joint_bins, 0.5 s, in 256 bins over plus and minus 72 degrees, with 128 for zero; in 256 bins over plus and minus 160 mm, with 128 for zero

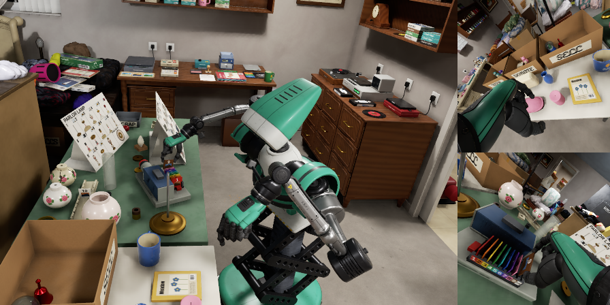R joints 91 136 -83 135 100 -28 -6, 379 -456 861, 24 1 -97, 97 5 24, 29, tips 15 16 124, 15 76 126, 6 45 63, -10 43 56, -22 42 51. L joints 79 70 -18 118 78 -105 35, 479 325 1045, 0 -1 -100, -100 -1 0, 37, tips 15 -11 124, 15 -83 126, 6 -43 74, -10 -40 66, -21 -39 60. Torso joints 128. Base. Camera 901 957 1701, -46 -76 -46, -88 48 8

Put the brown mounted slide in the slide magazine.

127 128 124 128 126 132 127 38 128 128 128 128 128 128 128 128 128 128 128 128 128 128 128 128 128 128 128 128 128 128 99 128 128 128 128 128 128 128 128 128 128 128 128 128 128 128 128 128 128 128
